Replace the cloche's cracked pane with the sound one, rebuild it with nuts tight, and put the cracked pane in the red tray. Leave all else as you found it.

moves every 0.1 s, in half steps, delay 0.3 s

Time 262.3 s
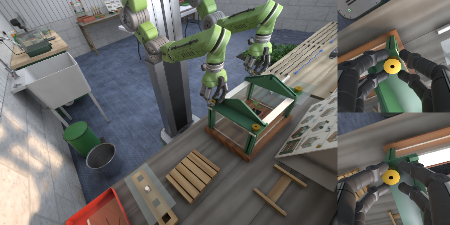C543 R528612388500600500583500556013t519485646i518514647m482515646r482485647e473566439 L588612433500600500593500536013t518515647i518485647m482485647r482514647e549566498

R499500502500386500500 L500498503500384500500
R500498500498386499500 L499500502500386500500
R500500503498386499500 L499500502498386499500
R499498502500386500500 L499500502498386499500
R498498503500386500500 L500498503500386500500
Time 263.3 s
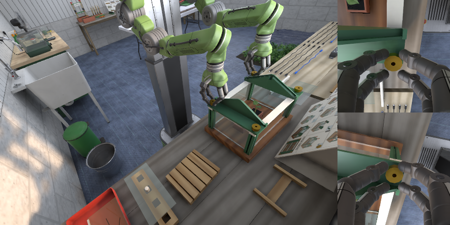C543 R528612388499600500411499546014t519485646i518515647m482515646r482485647e472558440 L588612433500600501425499566014t518515647i518485647m482485647r482514647e548555499

R499498502500386497500e498482503 L500500500500386500500t500499499e501504498
R499498502500386500500e499484502 L500498500500386500500e501508498
R499500502500386500500t500502500i500497500m500498500r500503500 L499498502498386499500t500496499i500503500m500503500r500497500
R499500502500386500500t500505500i500495500m500496500r500505500e500498500 L498500503500386500500t500495500i500505500m500505500r500495500e499494502
R499498502500392500500i500495500m500501500r500505500 L498500503500392500500t500501500i500505500m500505500r500495500
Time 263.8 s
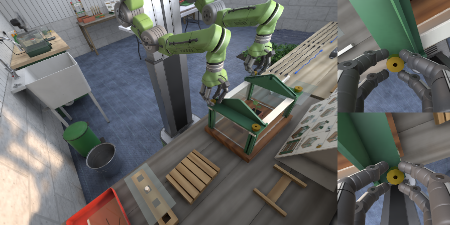C543 R528612388500600500414500449013t519485646i518515647m482515646r482485647e472555440 L588612433500600500405500469013t518514646i518485647m482485647r482514647e548555499

R499498502500430500500t500505500i500495500r500506500 L499498502500430500500i500505500m500505500r500494500
Rt500505500i500495500m500502500r500506500 Li500505500m500505500r500494500
Rt500505500i500495500r500506500 L500500500500496500500i500505500m500505500
Rt500501500i500498499m500498500r500503499 Lt500497499i500503498m500503498r500496498
R500500500500500500500t500503498i500493497m500493498r500508496 Lt500494498i500508496m500507496r500492495
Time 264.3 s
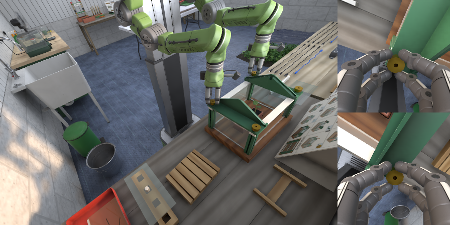C543 R528612388500600500470500405000t519492646i518508647m482515646r482492647e471554440 L588612433500600500449500414007t518515646i518491647m482492647r482508647e548553499

R500500500500508500500t500506496i500488494m500488495r500512493 L499498502500508500500t500491497i500511494m500510494r500488493
R499500502500546500500t500509496i500486494m500486495r500515493 L499498502500546500500t500495498i500508496m500507496r500491495
R500498500498588499500t500502499i500495498m500498499r500505498 L499498502500588500500t500496499i500505498m500507497r500490496
R500498500498610499500 L500498503498610499500t500496499i500505498m500508497
R500498503500614500500t499504499i500494497m500497499r500505498 L500498503498614499500t500495498i500506497m500509496r500488495
R500500503500616500500t499504499i500495498m500496499r500503499e502508497 L500498500500614500500t500494498i500509496m500509496r500488495e502522497
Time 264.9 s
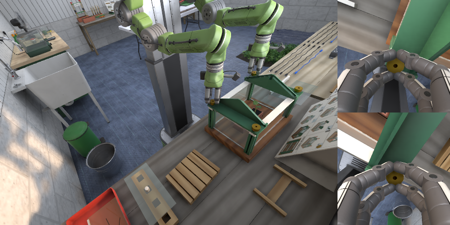C543 R527612388500600500450500413000t519495645i518504646m482507644r482498645e471556440 L588612433500600500432500427000t518510645i518497645m482495645r482507646e548554499

R500500503500614500500 L499498502500614500500i500510495m500509496r500488494
R499502502500614500500m500494498r500503499 L499498502500616500500
R499502502500614500500t500506497 L500498503500616500500t500494497
R498502503500614500500i500493497 L499498504500614500500
R499502504500616500500 L499498504500614500500
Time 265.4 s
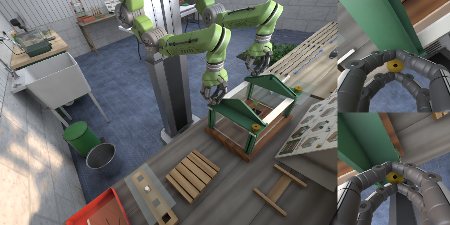C543 R528611388500600500400500497000t518493647i518504646m482511646r482500644e472559440 L588612433500600500402500520000t519509645i518496645m482498644r482504646e548559499

R499502504500616500500 L499498504501616498500
R499502504502614501500r500504498 L501498506501616498500
R501502506502614501500 L501498506500614500500
R501502506500616500500 L502498504502614501500
R502502507500616500500 L503498505502614501500r500489495
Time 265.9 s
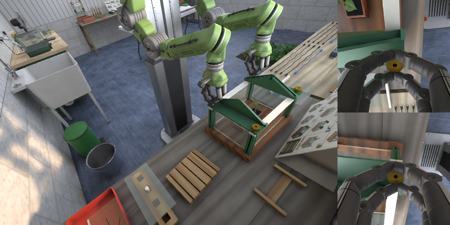C543 R527611387500600499446501584000t518493647i518504646m482511646r482499645e473564439 L587612432501600500467500594000t519507644i518496645m482497645r482504645e549563498

R503502505500614500500t500508497i500492497m500491497r500506498 L503498505500614500500
R503502505500614500500t500509496i500491496m500490496r500508497 L503498505500614500500
R503502505501614498500t500510496i500489495m500489496r500509496 L503498505500614500500i500511495
R503502505501614498500t500511495m500489495r500510495 L503498505500616500500
R505502504502614501500 L503500505500616500500t499497499
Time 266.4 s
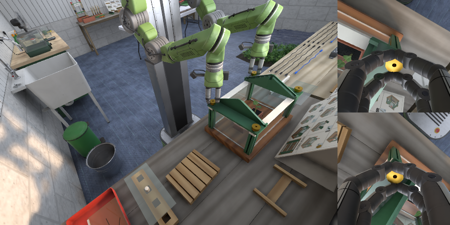C543 R527611387500600499544501590000t519492647i518504645m482510646r482499645e473569439 L587612433500600500563500578000t519506644i518496645m482497645r482502645e549567497

R505502504502616501500 L503500505501614498500m500511495
R503502502500616500500e501504498 L503498505501614498500
R503504502500614500500 L505500504500614500500
R503504502500614500500e498496503 L505500504500614500500r500489494
R503502502500616500500 L505500504500614500500t500497499
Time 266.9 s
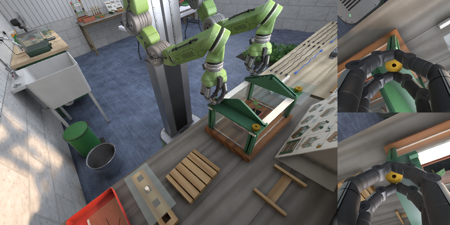C543 R527611388500600500600500508000t519492647i518503645m482510645r482498645e474572438 L587612433500600500599500486000t519505644i518497645m482497645r482502645e550570497

R503504502500616500500e499502502 L505500504500616500500e500504500
R503504502500614500500 L505500504500614500500
R502504504500606500500t500511495 L505500504500606500500r500488495
R503504502500568500500t500507496i500495497m500493497r500504497 L503500502500568500500t499499499i500504497m500505497r500493496
R503504502500528500500t500499499i500504500m500499500r500495501 L503500502500528500500t499504501i500495500m500495500r500503499
